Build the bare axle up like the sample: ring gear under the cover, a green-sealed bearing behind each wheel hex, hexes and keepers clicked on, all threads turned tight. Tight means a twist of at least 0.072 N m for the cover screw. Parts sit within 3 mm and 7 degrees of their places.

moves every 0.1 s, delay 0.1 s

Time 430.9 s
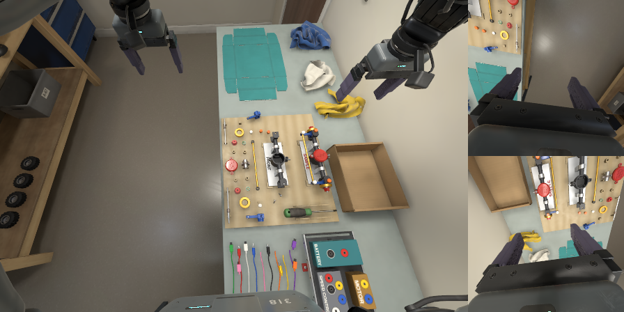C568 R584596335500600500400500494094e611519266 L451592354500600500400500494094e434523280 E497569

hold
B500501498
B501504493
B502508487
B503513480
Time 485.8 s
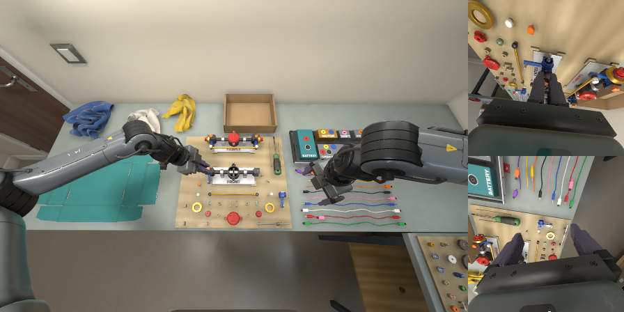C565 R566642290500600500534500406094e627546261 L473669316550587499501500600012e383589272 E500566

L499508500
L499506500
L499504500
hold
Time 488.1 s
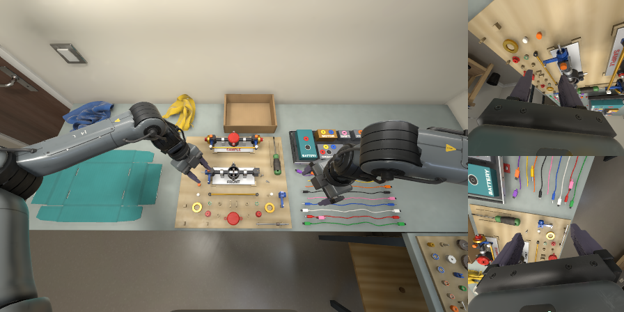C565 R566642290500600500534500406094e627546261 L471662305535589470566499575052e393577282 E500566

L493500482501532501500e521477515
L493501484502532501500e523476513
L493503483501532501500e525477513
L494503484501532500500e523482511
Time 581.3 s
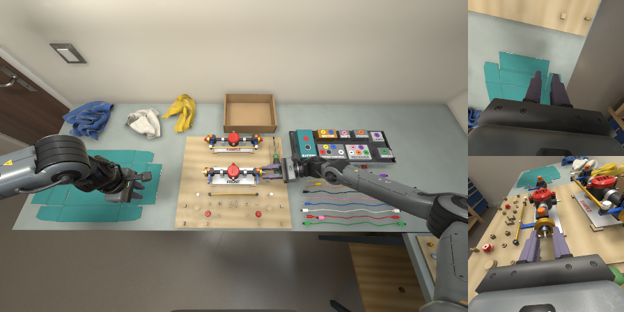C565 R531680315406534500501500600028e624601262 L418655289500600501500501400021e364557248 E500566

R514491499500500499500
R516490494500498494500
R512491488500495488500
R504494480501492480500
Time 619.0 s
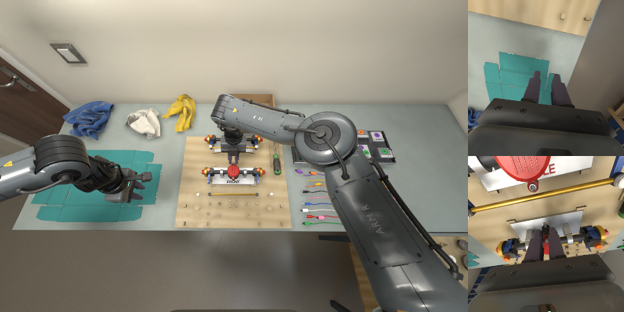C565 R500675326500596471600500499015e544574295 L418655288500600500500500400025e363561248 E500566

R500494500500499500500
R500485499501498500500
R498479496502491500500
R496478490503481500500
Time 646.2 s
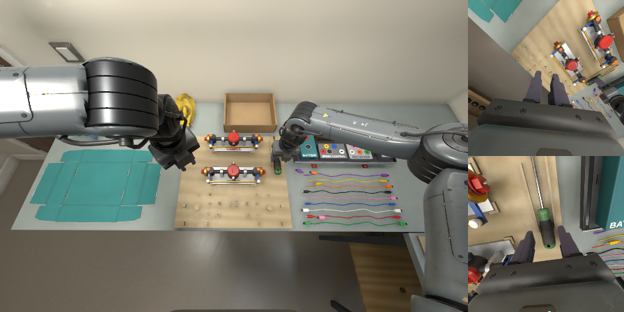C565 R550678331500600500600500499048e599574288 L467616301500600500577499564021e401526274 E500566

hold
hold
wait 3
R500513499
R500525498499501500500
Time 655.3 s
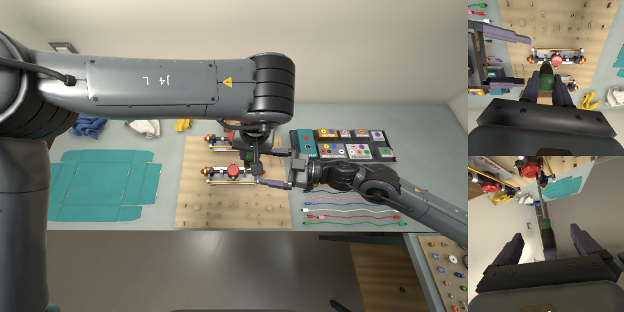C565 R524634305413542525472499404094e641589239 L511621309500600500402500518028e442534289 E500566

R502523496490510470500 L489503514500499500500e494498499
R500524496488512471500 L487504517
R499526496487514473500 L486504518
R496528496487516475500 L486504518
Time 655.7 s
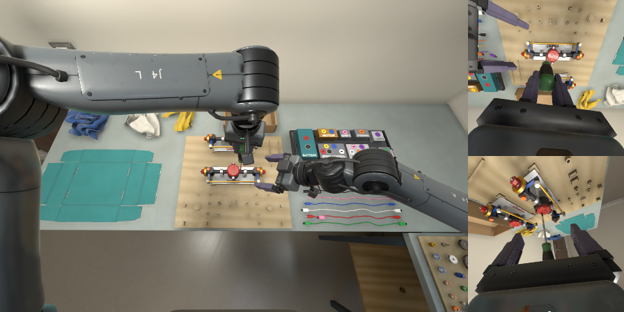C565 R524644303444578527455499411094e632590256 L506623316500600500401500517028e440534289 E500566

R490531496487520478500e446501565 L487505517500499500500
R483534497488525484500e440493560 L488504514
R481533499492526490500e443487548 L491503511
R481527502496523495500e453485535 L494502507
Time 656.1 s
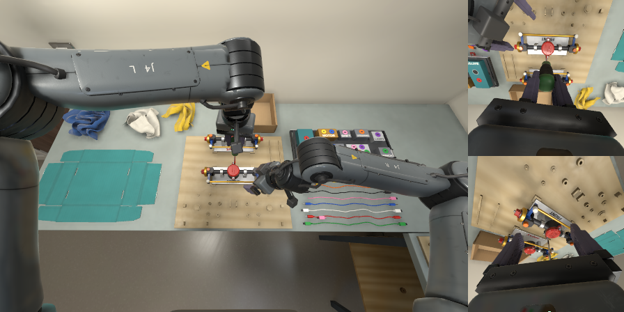C565 R518658302475593527427500432094e608588281 L501624323500600500401500516028e437536289 E500566

R486517503498516498500e468490521 L497501504
Re486496508 L499500502
R499501499
R500500499
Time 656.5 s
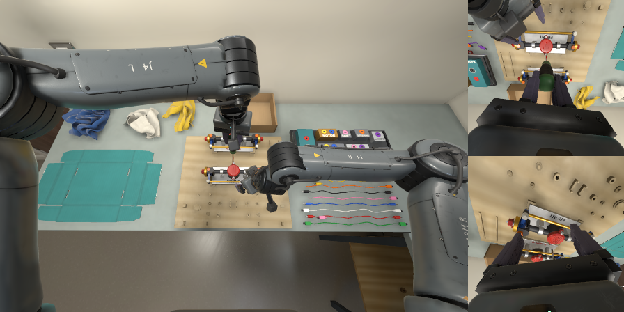C565 R515662303481594529418500443094e600585286 L500625324500600500401500516028e437536289 E500566

hold
hold
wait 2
R505500504500492500500
R510500508500483500500
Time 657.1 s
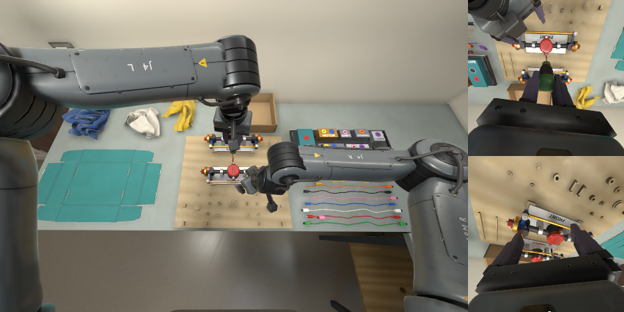C565 R515662304479594527421500439094e602585285 L500624324500600500401500516028e437536289 E500566

R514500511500476500500 L501500500
R515500513499472500500
R514500515499471500500
R512499517500470501500e512491493
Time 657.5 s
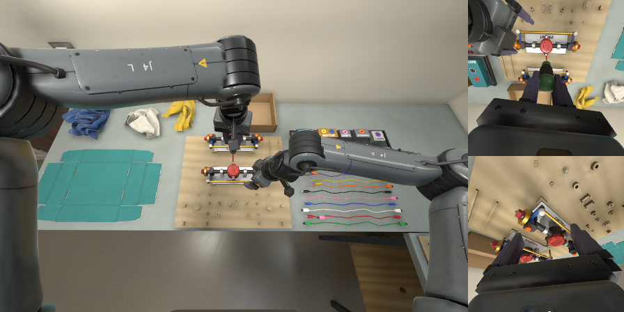C565 R521662309471594516451500413094e612584280 L500625324500600500401500516028e437536289 E500566

R509499518500470501500e504490499
R507500518501471500500e495492505
R504500515501477500500
R503500511500483500500
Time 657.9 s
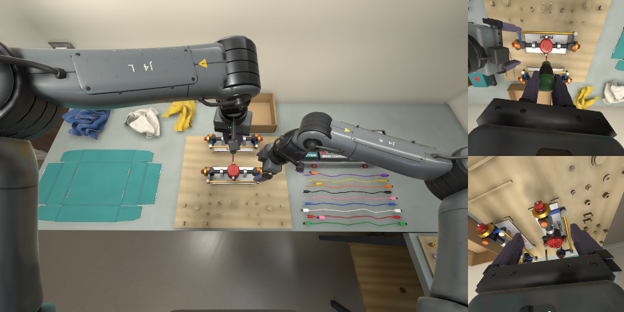C565 R524662316466594504488500401094e612581280 L500625324500600500401500516028e437536289 E500566

R502501505500491500500
R501500501500497500500
hold
hold
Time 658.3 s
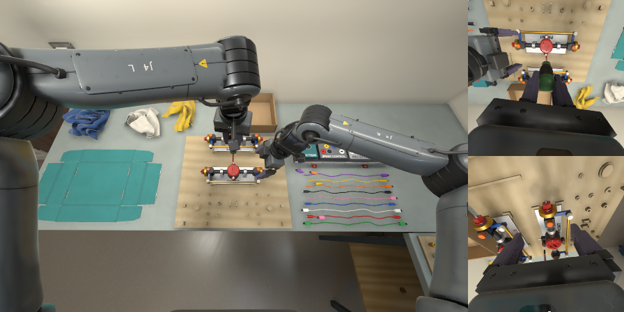C565 R525663318465594500500499400094e610580281 L500625324500600500401500516028e437536289 E500566

hold
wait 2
L500504500
L500508499501500499500
L500509499
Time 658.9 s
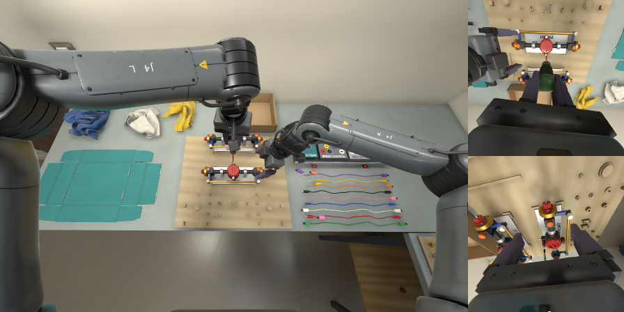C565 R525662318466594500500500400094e610580281 L500627323501600501401500516028e436537290 E500566

L500507500500504500500
L500505500500525500500e503495498
L500505500500547500500e503489495
L500505499500556500500e505488495
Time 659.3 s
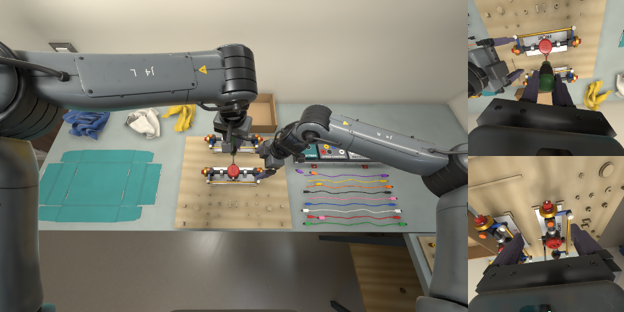C565 R525663318465594500499500400094e610580281 L500628324501600500409501541028e437536289 E500566

L500504499501559500500e506487494
R500500500 L500504499501559500500e507487493
L500504499501559500500e509488493
L500504500501559500500e510487493
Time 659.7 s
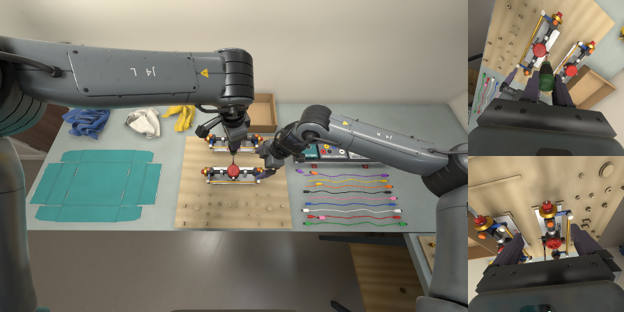C565 R525662318466594500499500400094e610580281 L500628324502600499486501599028e440528286 E500566

L500504500501559500500e511487492
L500504500501559500500e512487492
L500504499501559500500e513487491
L500504499501559500500e514487490
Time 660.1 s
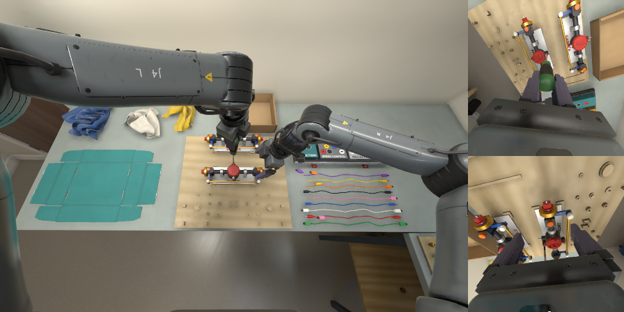C565 R525663318465594500499500400094e610580281 L500628324501600498568501573028e445523282 E500566

L500504500502558500500
L499504500501559500500e509494494
L500504500501559500500e503499499
L500504500501559499500e500502502
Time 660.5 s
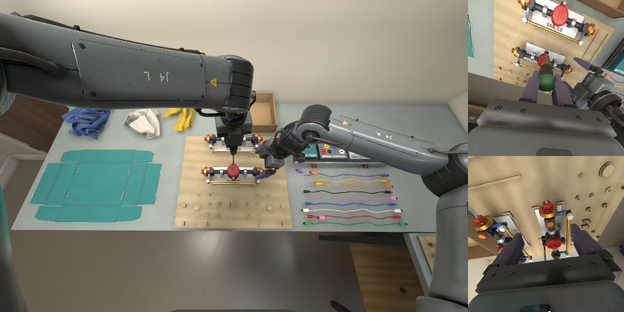C565 R525662318466594500500500400094e610580281 L500628323499600498600501492028e449519279 E500566

L500504500501559499500e499502502
L500504500501559499500e499502502
L500504500501559499500e499502501
L500504500501559499500e499501501
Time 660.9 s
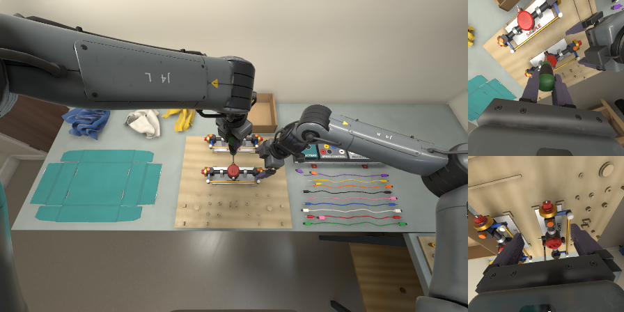C565 R525663318466594500499500400094e610580281 L500628324499600499565500424028e449519279 E500566

L500504500501559500500e499501501
L500504500501559500500e500500500
L500504500500559500500e499501500
L500504500501559500500e499500500
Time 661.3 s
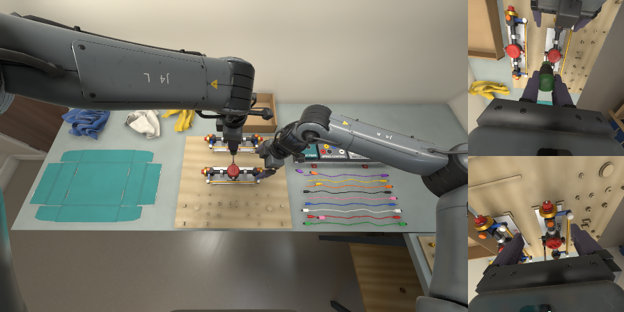C565 R525663318466594500499500400094e610580281 L500628324499600500481500402028e449519279 E500566

L500504500501558499500e500499500
L499504500500558499500e502497498
L500504500501555500500e507495495
L500504499501534500500
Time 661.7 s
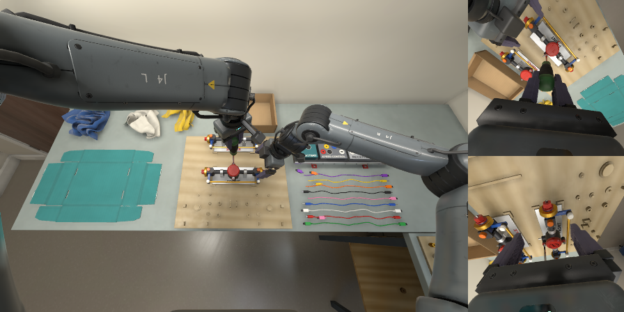C565 R525663318465594500499500400094e610580281 L500628324500600500408501461028e450517277 E500566

L500504500501512500500
hold
hold
L500499499501496500500
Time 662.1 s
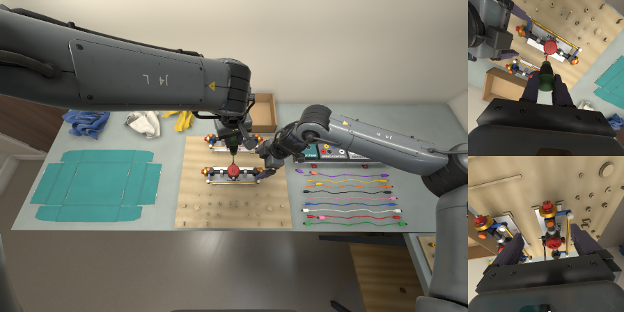C565 R525663318466594500499500400094e610580281 L500628324500600500404501471028e451517277 E500566

L500494499501489500500
L500494500500470500500e489506507
L500497501500452500500e485515513
L500499500500444500500
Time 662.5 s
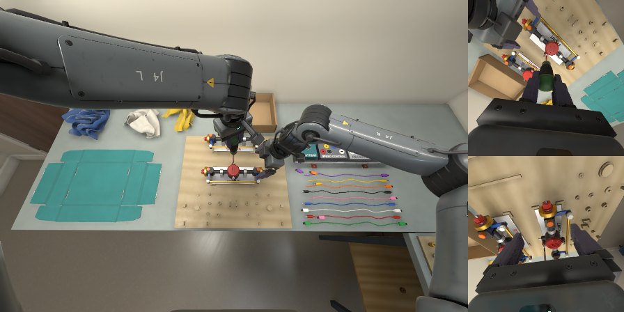C565 R525662318466594500499500400094e610580281 L500626324500600501426501433028e447519280 E500566

L500500500500443500500
L500500501500443500500
L500500500500443500500
L500500500500443500500
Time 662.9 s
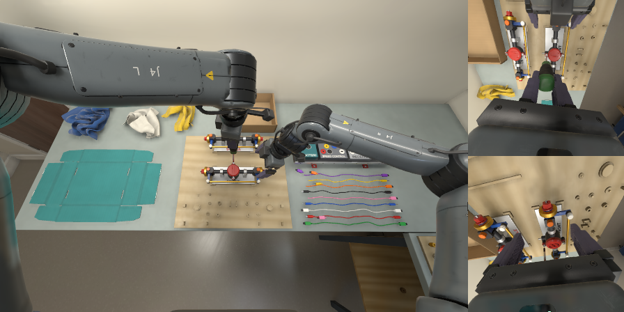C565 R525662318466594500499500400094e610580281 L500626324499600501505501400028e442526284 E500566

L500501499500443500500
L500500500500442500500
L500500500500442500500e496510506
L501500500500443500500
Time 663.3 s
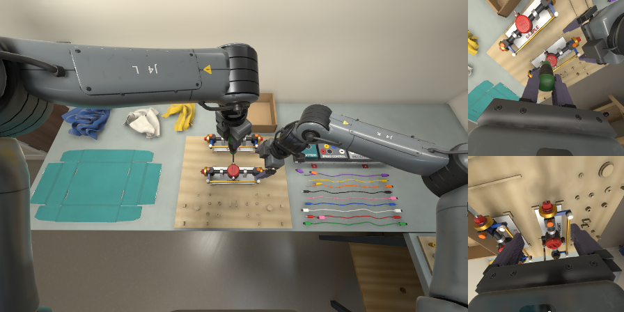C565 R525662318466594500499500400094e610580281 L500626324499600500581501441028e439532288 E500566

L500500500500443500500e496510505
L500501500500443500500e496510504
L500500500500443500500e498503501
L500500500500442500500e499501500
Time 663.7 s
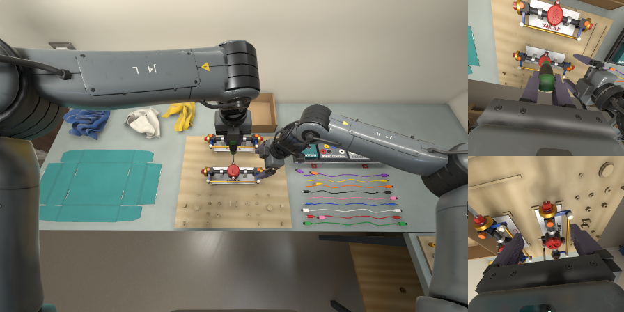C565 R525663318466594500500500400094e610580281 L500626324500600499597500525028e438535289 E500566

L500500500500442500500e498500500
L500501500500443500500e498502501
L500500500500443500500e498500500
L500500500500442500500e498501500
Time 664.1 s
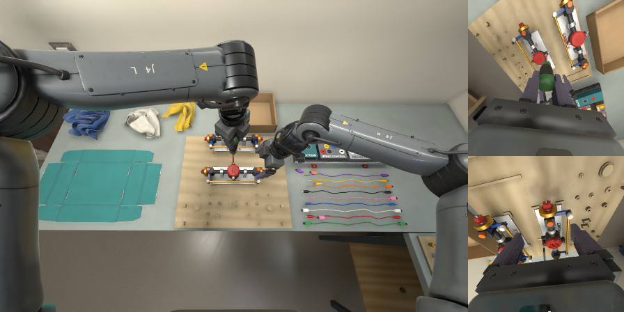C565 R525662318466594500499500400094e610580281 L500627324501600499542500591028e437536289 E500566

L500499500500442500500e499499500
L501500500500443500500e498502501
L500500501500443500500e498501500
L500500500500442499500e499499499
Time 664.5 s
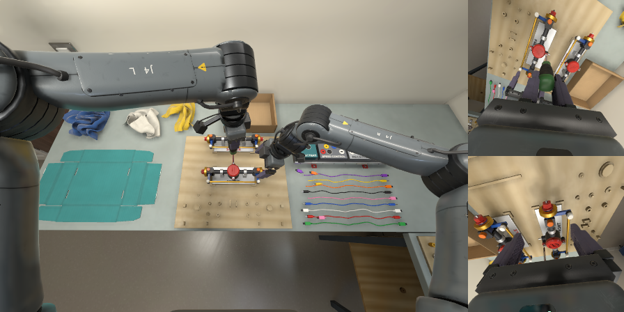C565 R525663318466594500499500400094e610580281 L500627324501600500457500590028e437536290 E500566

L500499500500442500500e499498499
L500499500500443500500
L500500500500447500500
L499500500500467500500
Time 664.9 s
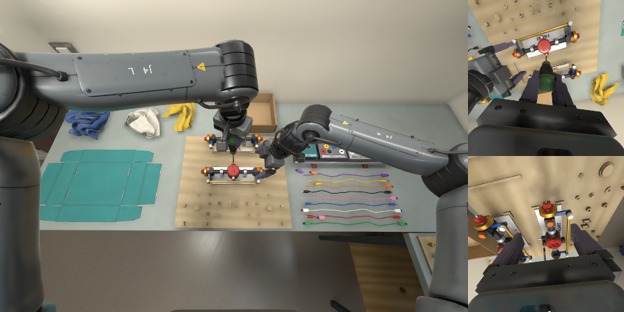C565 R525662318466594500499500400094e610580281 L500626324501600501403500526028e436539291 E500566

L500500500500489500500
hold
hold
L501505499e501500500
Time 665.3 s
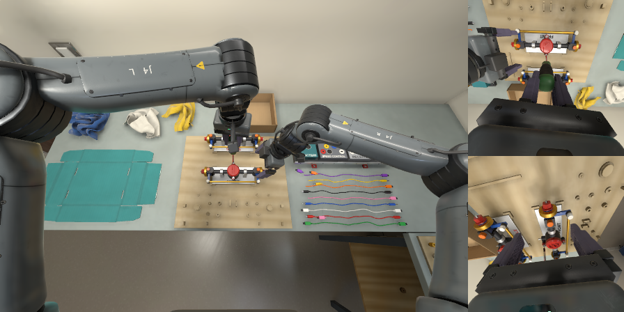C565 R525663318466594500499500400094e610580281 L500626324501600501401500516028e435540291 E500566

L501509499500504500500e501501500
L500506499500525500500e502497499
L500505499500547500500e502492497
L500505499500556500500e504489496
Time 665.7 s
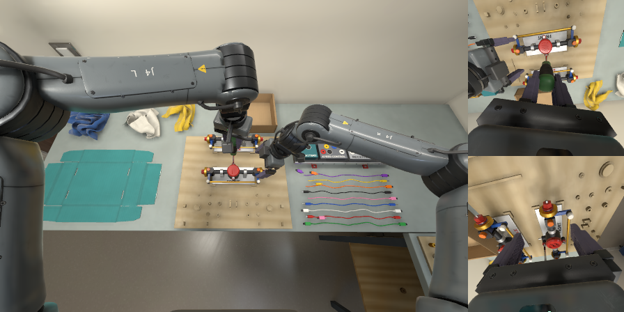C565 R525662318465594500499500400094e610580281 L500628323501600501414501551028e436537290 E500566

L500505499500559500500e505488495
L500505499500559500500e506488494
L500505499500559500500e507488494
L500505499500560500500e508487494
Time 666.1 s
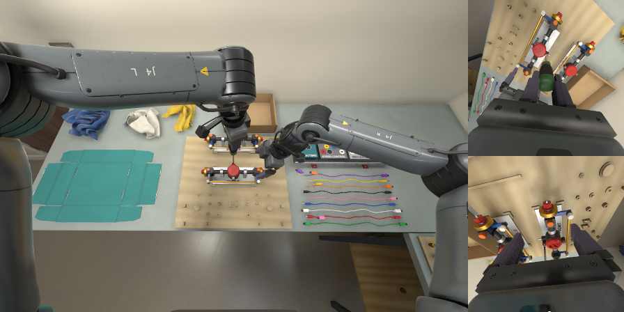C565 R525662318466594500500500400094e610580281 L500628324501600499485501599028e439531287 E500566

L500505499501560500500e509487493
L500505499501559500500e510487492
L499505499501559500500e511487492
L499506500501559500500e512487492
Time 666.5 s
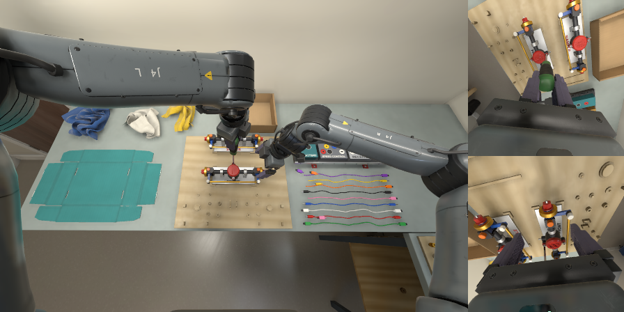C565 R525663318465594500500500400094e610580281 L500628323501600498568501573028e443525284 E500566

L500506500501559500500e513488491
L500506499501559500500e514489490
L500505499501559500500e510492493
L499505499501559500500e504498498
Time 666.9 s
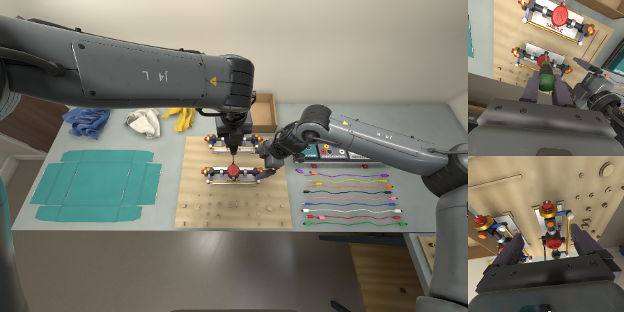C565 R525662318466594500500500400094e610580281 L500628324499600499600501493028e449520279 E500566

L499506500500560500500e501501501
L499506500500560500500e500502501
L499506499501559500500e500501501
L499506499501559500500e500501501
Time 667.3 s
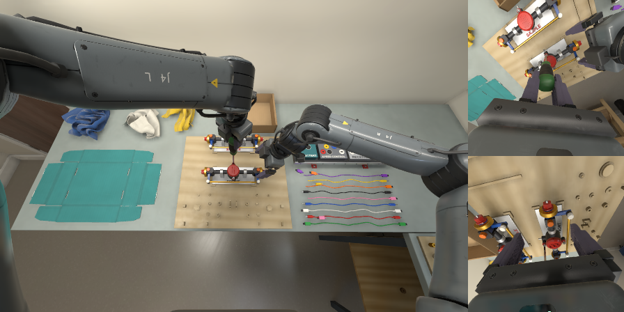C565 R525663318466594500499500400094e610580281 L500628324499600499556500417028e449519279 E500566

L499506500501559500500e499502502
L499506500501559500500e501501500
L499506500501559500500e501500500
L500506500501559500500e500501501
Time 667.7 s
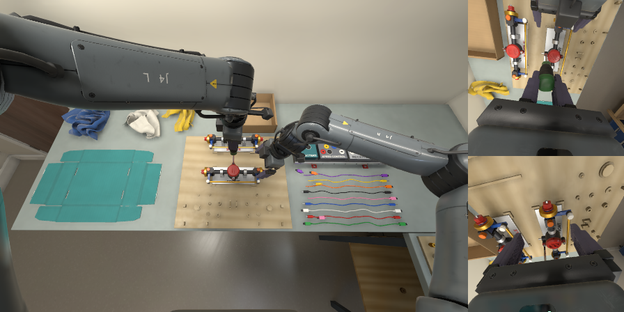C565 R525663318466594500499500400094e610580281 L500628324499600500471500404028e449519279 E500566

L500506500501559500500e502499498
L500506500501560500500
L500506499501555499500
L500506499501534499500
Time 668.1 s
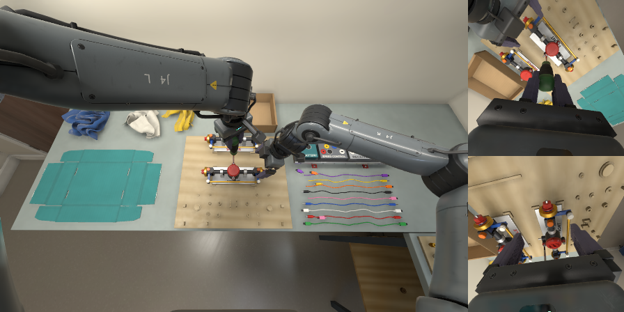C565 R525662318466594500500500400094e610580281 L500628324500600500408500461028e452516276 E500566

L500506499501512500500
L500506499501503500500
hold
hold
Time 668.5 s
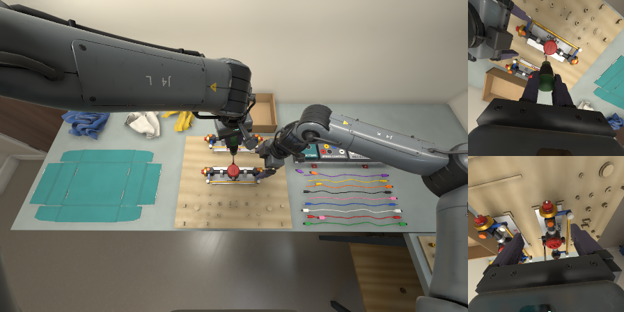C565 R525662318466594500499500400094e610580281 L500628324500600500404500471028e453516276 E500566

L500500500501496500500
L500495500501489500500
L500495501500471500500e483510512
L500497501500452500500e477520520
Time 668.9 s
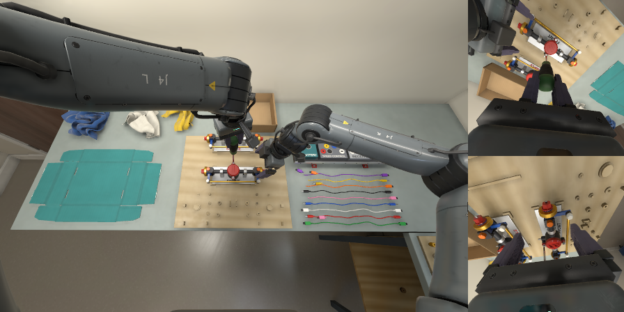C566 R525662318466594500499500400094e610580281 L500626324500600501409501458028e452515276 E500566

L500499500500444500500
L500500499500443500500
L500500500500443500500
L500500500500443500500
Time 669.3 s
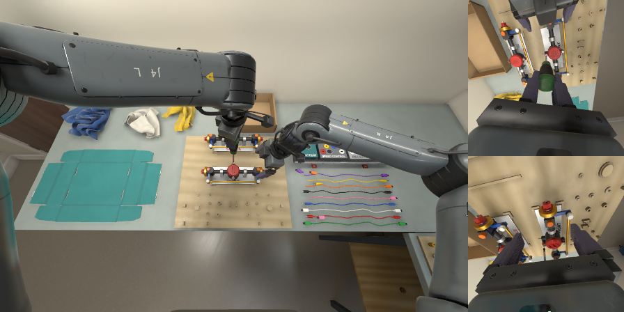C565 R525663318466594500499500400094e610580281 L500626324499600501483500401028e443525284 E500566

L500500500500443500500
L500501500500443500500
L500500500500442500500
L500500500500442500500e496509504
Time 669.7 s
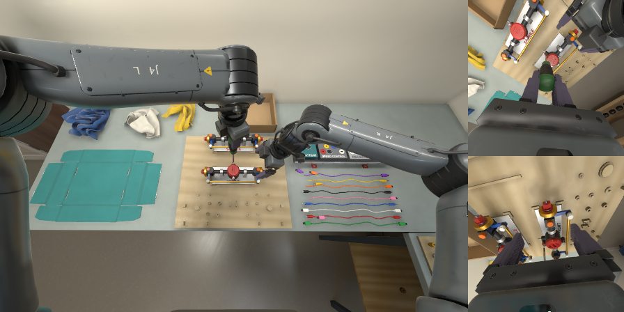C565 R525663318466594500499500400094e610580281 L500626324499600500566500424028e439532288 E500566

L500501500500443500500
L501500500500443500500
L500500500500442500500e497506503
L500500500500443500500e499501501
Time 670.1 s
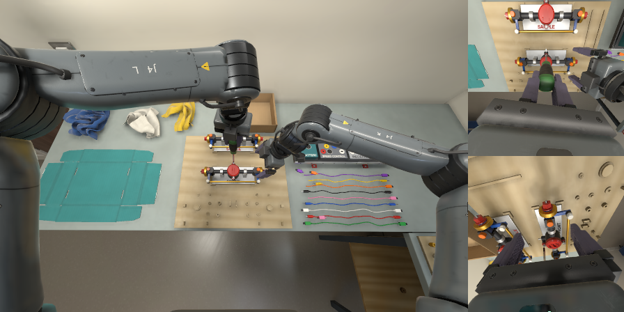C565 R525662318466594500500500400094e610580281 L500626324500600499600500503028e438536289 E500566

L500500500500443500500e498500500
L500501500500443500500e499499499
L500500500500443500500e499501500
L500500500500443500500e499501501
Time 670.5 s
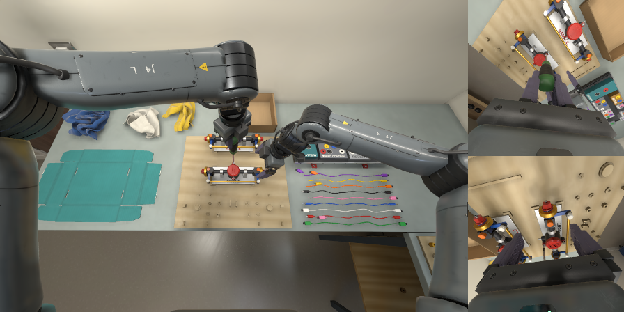C565 R525662318466594500500500400094e610580281 L500626324501600500561500579028e437536289 E500566

L500500500500442500500e499500500
L500500500500442500500e499501500
L500500500499443500500e500500500
L500499500500443500500e499500500
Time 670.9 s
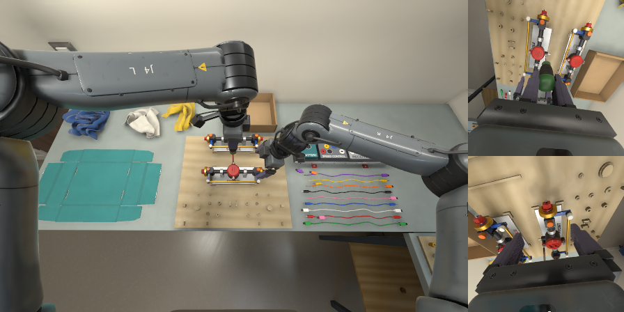C565 R525662318466594500500500400094e610580281 L500627324501600500477501597028e437536290 E500566

L500499500500442500500e499498499
L500500499500442500500
L501500500500443500500e497507503
L500500500500447500500e500500500
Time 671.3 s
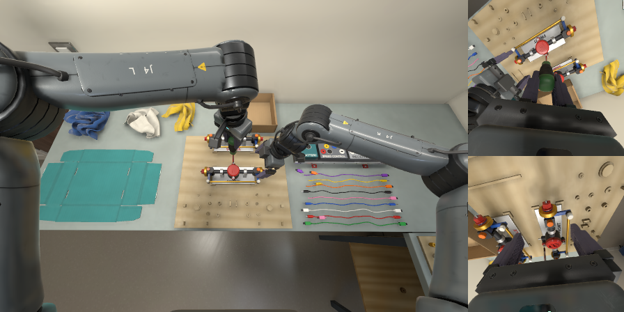C565 R525662318466594500499500400094e610580281 L500627324501600501410500544028e436538290 E500566

L500500500500467500500
L500500500
L500500501500498500500
hold
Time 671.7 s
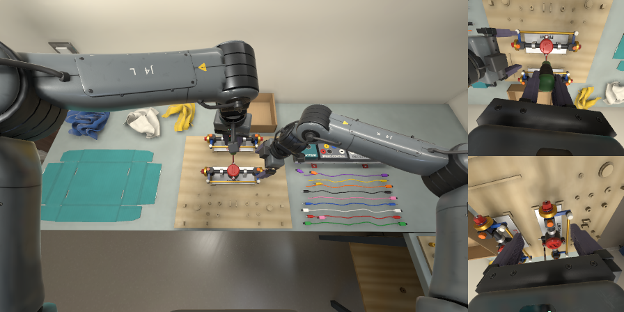C565 R525662318466594500499500400094e610580281 L500627324500600501401500516028e436537290 E500566

hold
L500500499
L500500498501500500500
L500503499
L500506500
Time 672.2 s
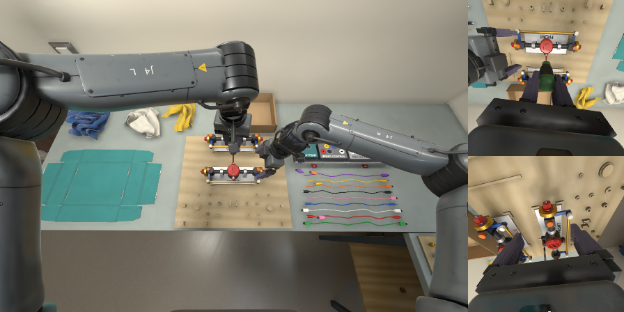C565 R525662318466594500500500400094e610580281 L500627323500600502401500516028e436538290 E500566

hold
L500503500
hold
hold
L500504500500525500500e501493497
